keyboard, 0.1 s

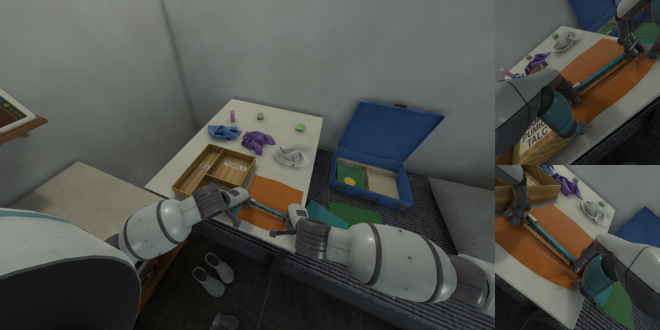R 174 670 259, 0 100 -1, 23 1 97, 15, tips 22 41 153, 30 76 154, 6 77 154. L -33 669 328, 0 100 -1, -54 -1 -84, 46, tips 21 -25 154, 30 -91 154, 6 -91 154. Base. Head 22 49. Camera 690, 0 75 66, 100 0 0

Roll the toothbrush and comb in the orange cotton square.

L> x1
